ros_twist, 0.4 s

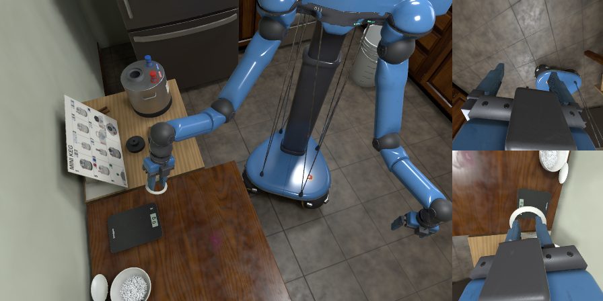R 707 -473 317, 38 -15 -91, 74 -55 39, 33. L 526 472 84, 0 0 -100, 0 -100 0, 94. Base. Camera 1053 -87 1250, -50 -17 -85, -29 96 -3

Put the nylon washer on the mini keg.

right_twist: {linear: {x: -0.089, y: -0.082, z: -0.007}, angular: {x: 0.03, y: -0.01, z: 0.00}}
right_gripper: {position: 0.036}
left_twist: {linear: {x: 0.000, y: 0.000, z: 0.000}, angular: {x: 0.00, y: 0.00, z: 0.00}}
left_gripper: {position: 0.094}
cmd_vel: {linear: {x: 0.000, y: 0.000}, angular: {z: 0.000}}
